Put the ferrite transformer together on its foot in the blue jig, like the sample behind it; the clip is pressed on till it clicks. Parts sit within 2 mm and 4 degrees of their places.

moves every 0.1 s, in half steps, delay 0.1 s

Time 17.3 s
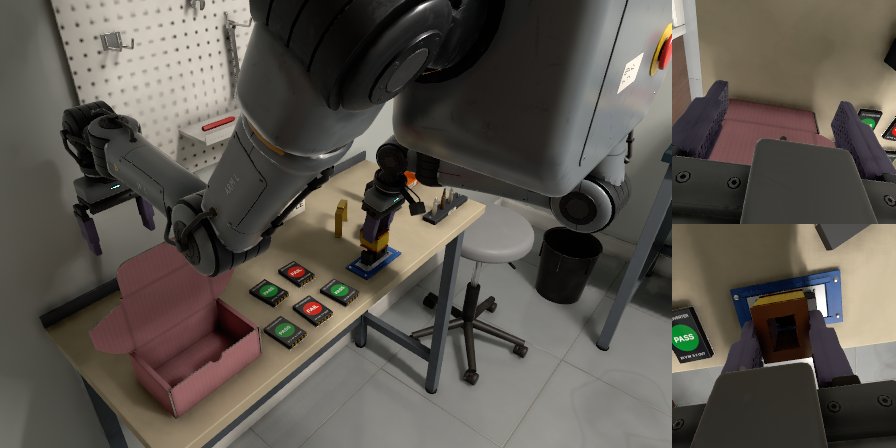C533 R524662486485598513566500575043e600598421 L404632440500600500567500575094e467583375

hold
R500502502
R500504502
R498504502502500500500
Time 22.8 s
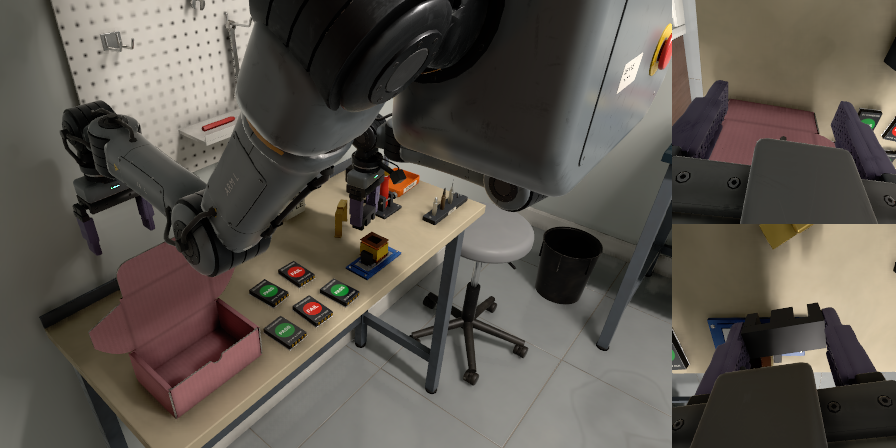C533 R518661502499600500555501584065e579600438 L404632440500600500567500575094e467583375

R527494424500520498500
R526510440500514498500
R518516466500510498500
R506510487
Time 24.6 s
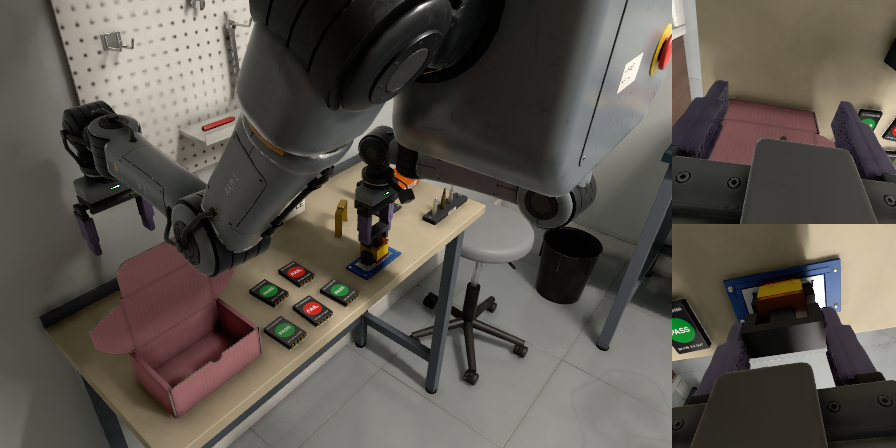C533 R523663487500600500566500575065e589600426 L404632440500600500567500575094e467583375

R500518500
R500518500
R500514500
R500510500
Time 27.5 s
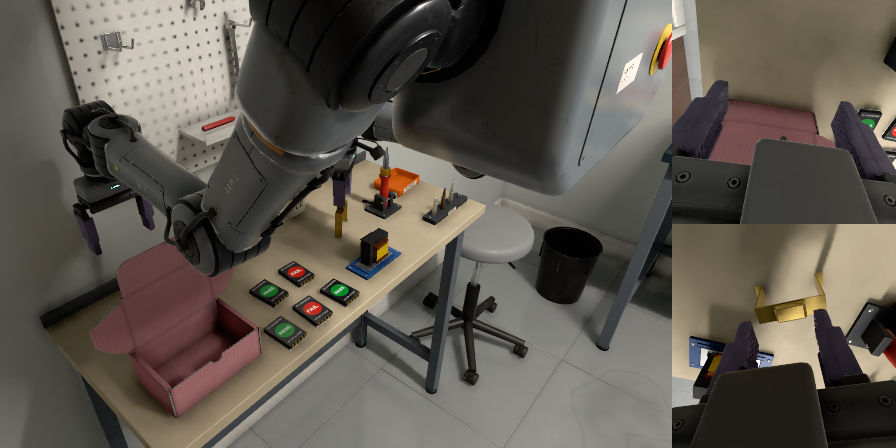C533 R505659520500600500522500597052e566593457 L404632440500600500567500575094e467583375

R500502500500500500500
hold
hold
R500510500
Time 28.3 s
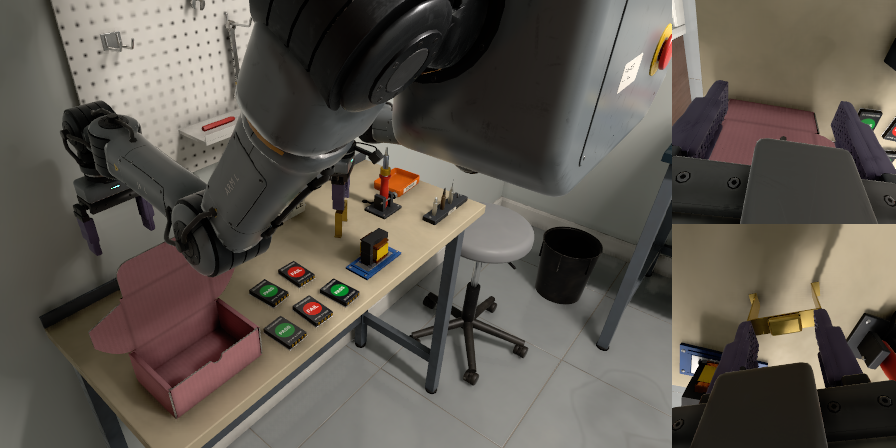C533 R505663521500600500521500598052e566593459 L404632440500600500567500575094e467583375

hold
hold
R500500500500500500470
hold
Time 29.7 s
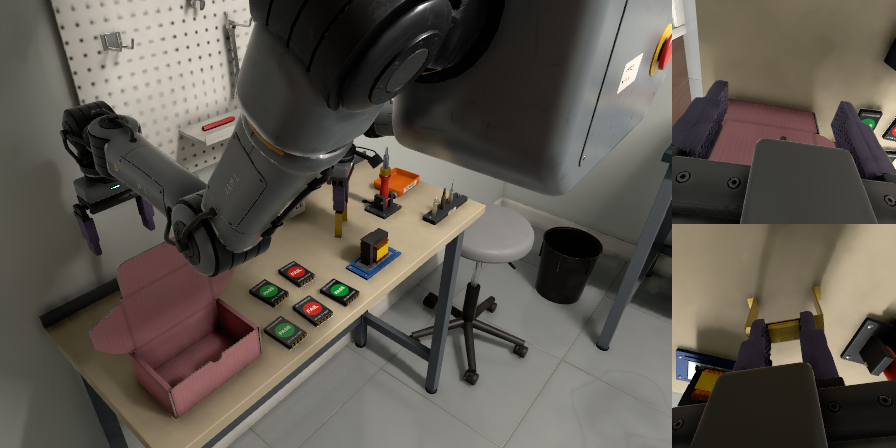C533 R505665521500600500521500598029e567589468 L404633440500600500567500575094e467583375

Re502480534
Re503478536
Re503476536
Re502476534
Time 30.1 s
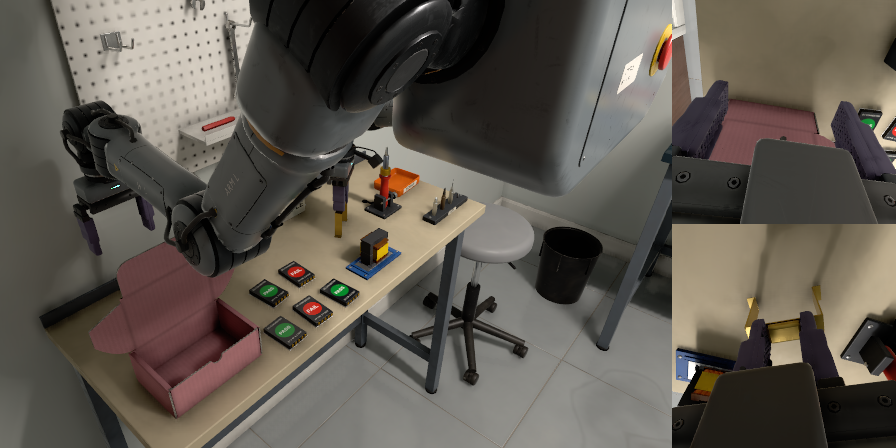C533 R505665521500600500521500598029e568585476 L404633440500600500567500575094e467583375

R500500498e502474532
Re502474532
Re500474531
Re500474531
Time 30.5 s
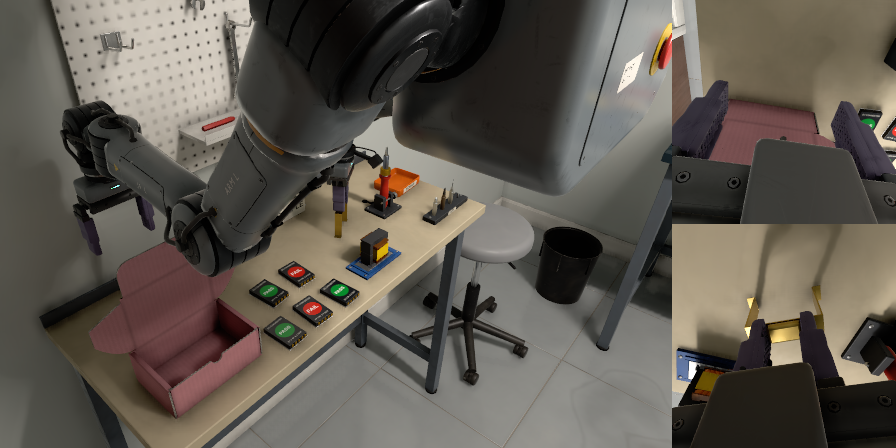C533 R505665521500600500521500598029e569579483 L404633440500600500567500575094e467583375

Re499474529
Re499474527
Re497472525
Re496472523
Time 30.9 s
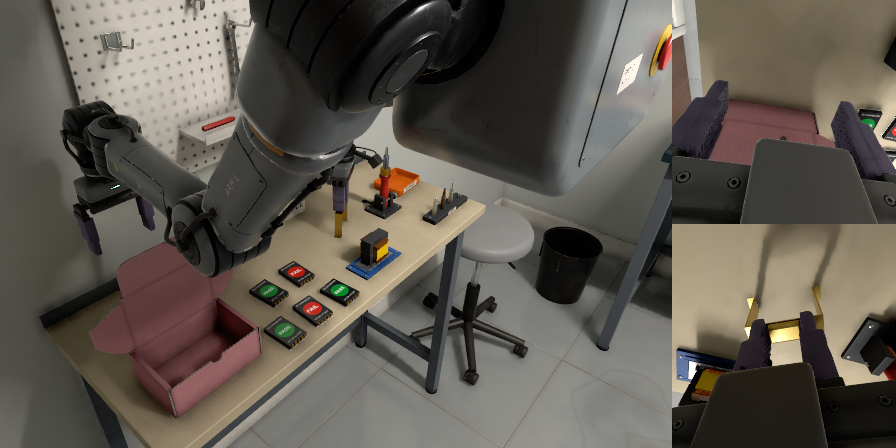C533 R505665521500600500521500598029e568573490 L404632440500600500567500575094e467583375

Re494472523
Re494472521
Re493472520
Re491470520
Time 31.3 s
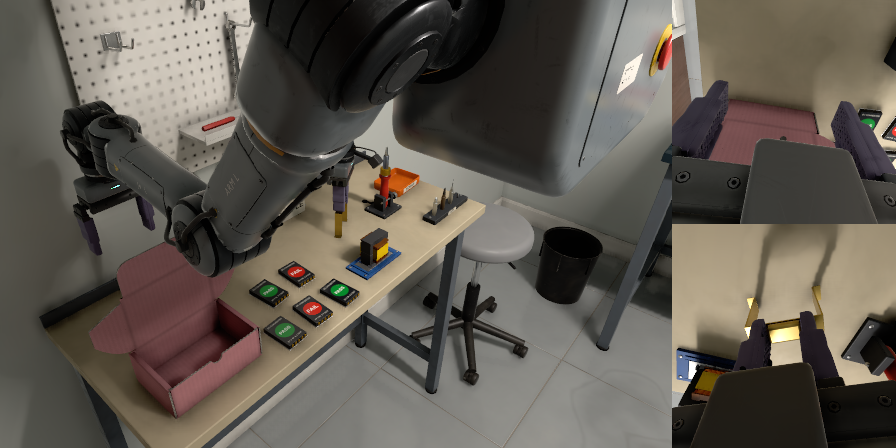C533 R505665521500600500521500598029e567567495 L404632440500600500567500575094e467583375

Re491470518
Re491470516
R503494493500502500500e499474516
R509482482500508500500e521484516
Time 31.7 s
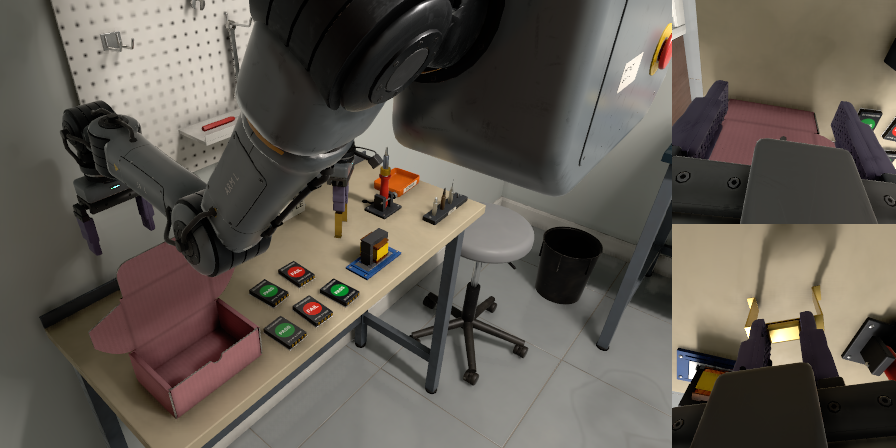C533 R505665521500600500522500598029e565560499 L404632440500600500567500575094e467583375

R518466466500514500500e542488519
R524454453498520500500e554484518
R528446444498524500500e558486516
R533442437498528500500e555490512
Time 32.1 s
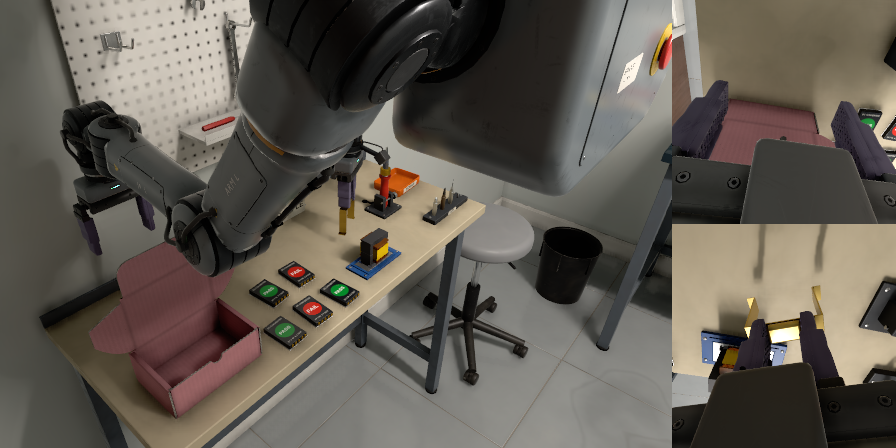C533 R509656513500600500534500594029e574557503 L404632440500600500567500575094e467583375

R536444432498528500500e553488511
R536448430500528500500e541478513
R534460431498528500500e527468515
R533478437498524498500e520478510
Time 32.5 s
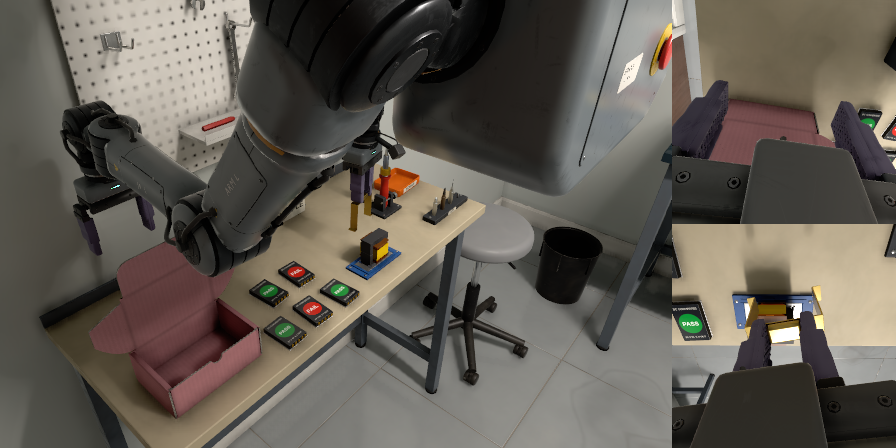C533 R517644498499600500553500585029e585553506 L404632440500600500567500575094e467583375

R531496447500522498500e514496501
R523512461500518498500e509506496
R514516475500512498500
R506510489
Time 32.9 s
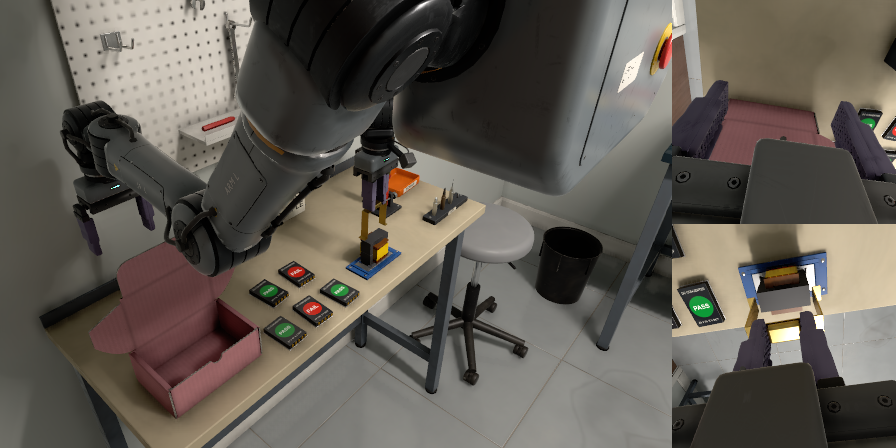C533 R523644487500600500566500576029e589551507 L404632440500600500567500575094e467582375

hold
hold
hold
R500504502
R500508502
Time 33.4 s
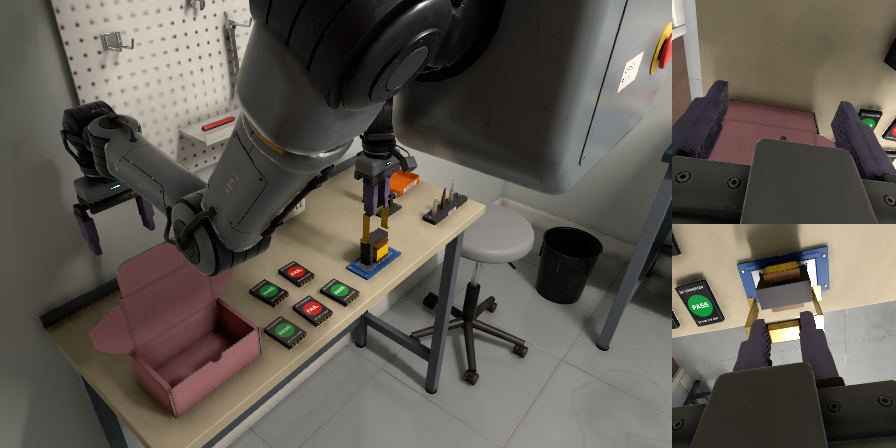C533 R523645486500600500566500575029e589552506 L404633440500600500567500575094e467582375

R500512502
R500518500
R500526500
R500530500
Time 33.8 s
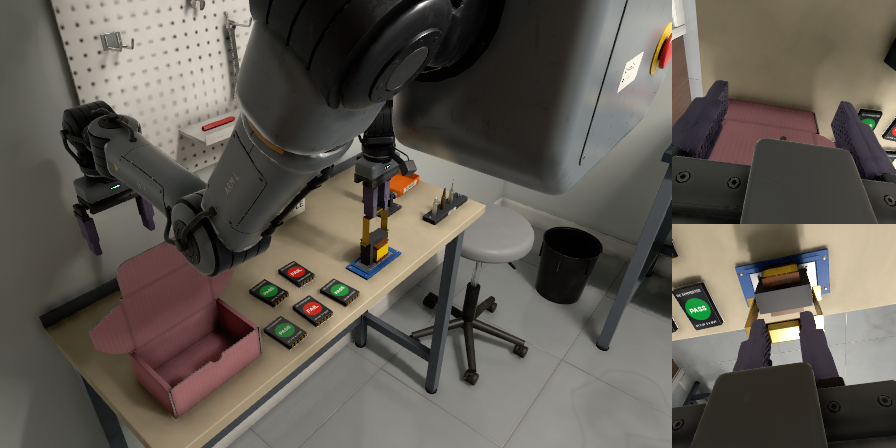C533 R523648487501600500566500575029e589553506 L404632440500600500567500575094e467582375

R500534500
R500536498
R500534498
R500532500
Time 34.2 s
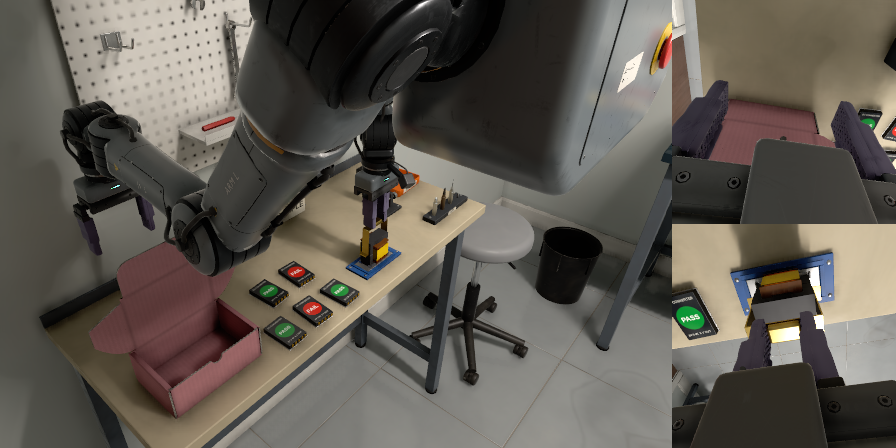C533 R523655487501600500566500575029e588556504 L404632440500600500567500575094e467582375

R500528500
R500524500
R500520500
R500518500
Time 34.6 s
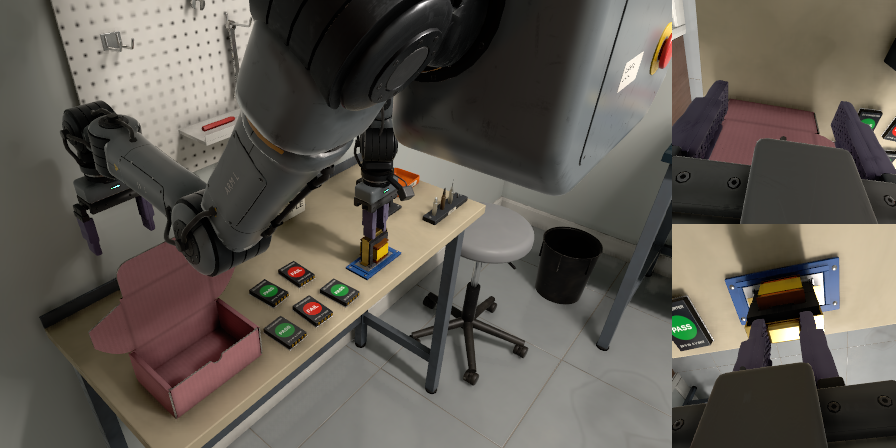C533 R523662487501600500566500575029e587559503 L404633440500600500567500575094e467582375

R500522500
R500524498
R500526498
hold
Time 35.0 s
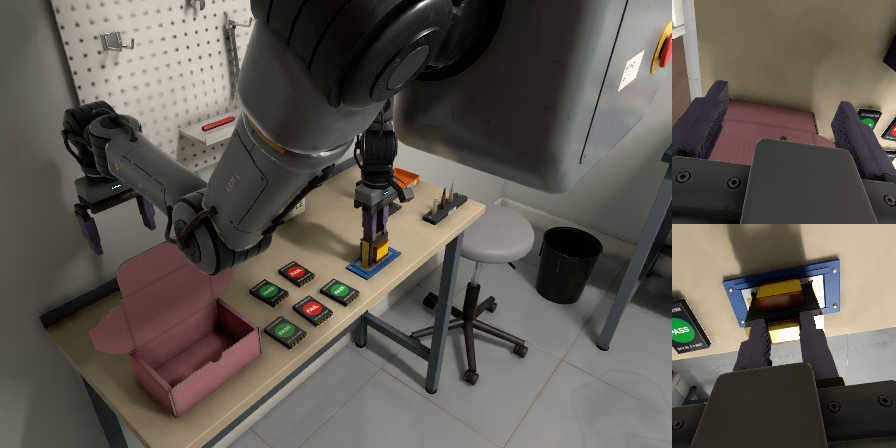C533 R524663487501600500566500575029e587559502 L404633440500600500567500575094e467582375

hold
R500514498
R500506498
R500500498
R498496498
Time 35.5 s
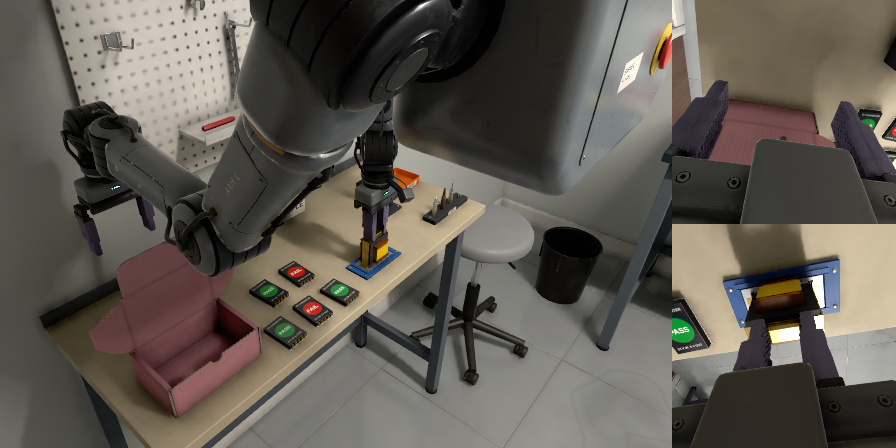C533 R524663487501600500566500575029e587559502 L404633440500600500567500575094e467583375

R498494498
hold
hold
R498496498498500502516
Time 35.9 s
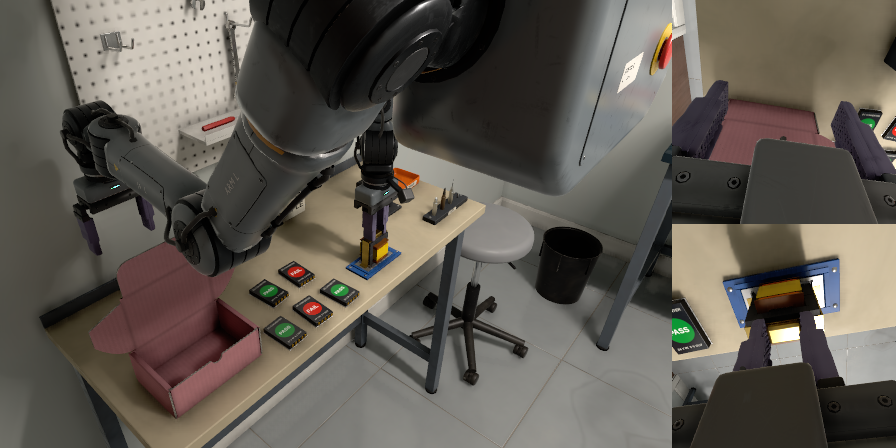C533 R524663487501600501566499575029e587559502 L404632440500600500567500575094e467582375

hold
hold
hold
hold
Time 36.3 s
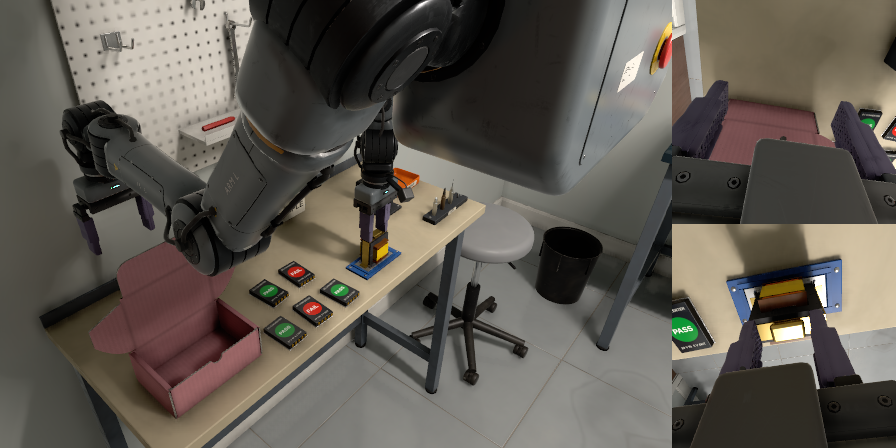C533 R523662487500600500566500575045e588559502 L404632440500600500567500575094e467582375

hold
hold
hold
R507476497500500500540
R512448490500500500540e511474516
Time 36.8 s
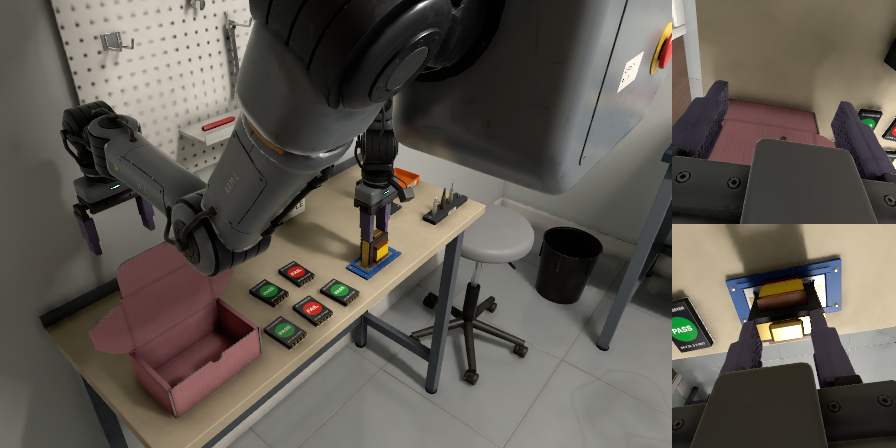C533 R524662486500600500566500575045e588559502 L404632440500600500567500575094e467582375

R516426487500500498540
R517416485500500498540
R514430487500500500540
R511452492500500500526e506472511
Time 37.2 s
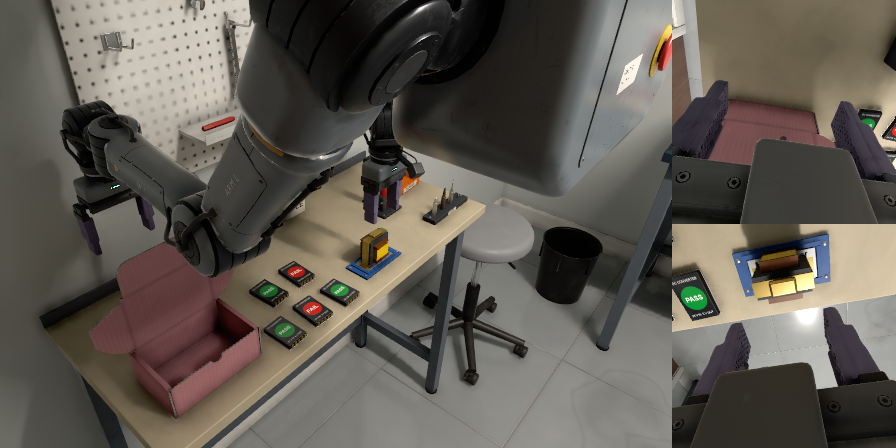C533 R527645483500600500566500575075e592553506 L404632440500600500567500575094e467583375

R505476495
hold
hold
hold
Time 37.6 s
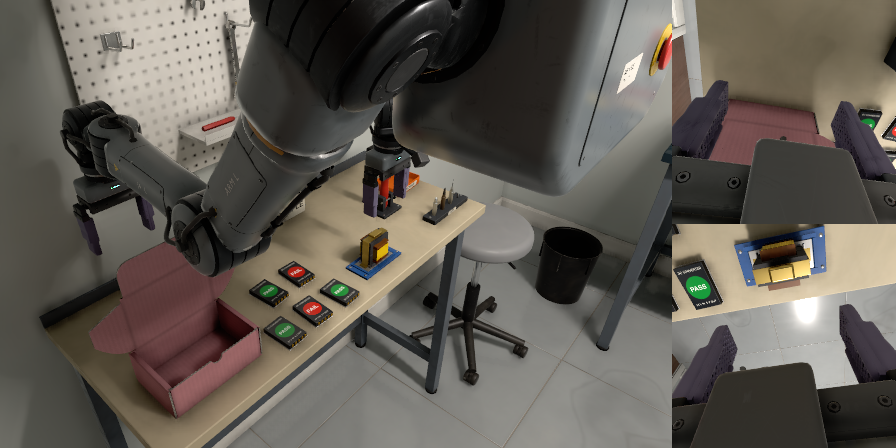C533 R528640482500600500566500575093e593549508 L404632440500600500567500575094e467583375

hold
hold
hold
hold
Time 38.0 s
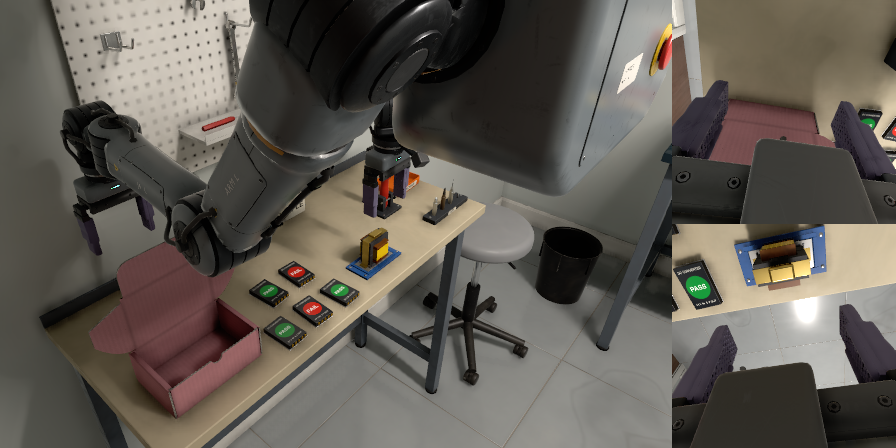C533 R528641482500600500566500575093e593549507 L404632440500600500567500575094e467583375

hold
hold
hold
hold
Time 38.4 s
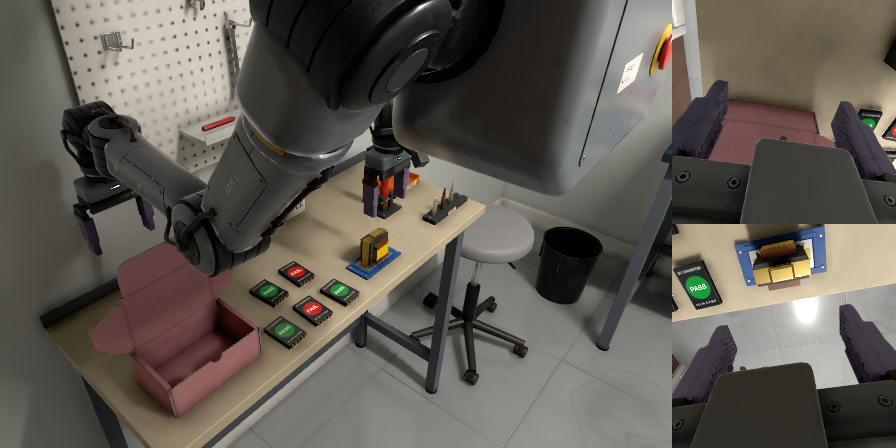C533 R528641482500600500566500575093e593549507 L404632440500600500567500575094e467583375

done
